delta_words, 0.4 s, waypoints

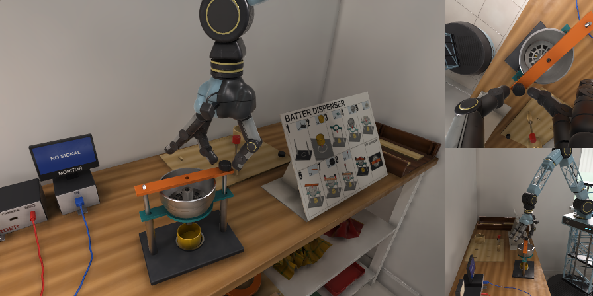R 12 292 499, 1 100 0, -91 1 41, 34, tips 0 -30 176, 30 120 161, 0 28 178, -30 120 161. Camera 520, 1 47 88, 100 -2 0

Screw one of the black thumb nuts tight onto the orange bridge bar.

R right 1 ccw 45 close 1t500500500i500503497m500500500r500505496
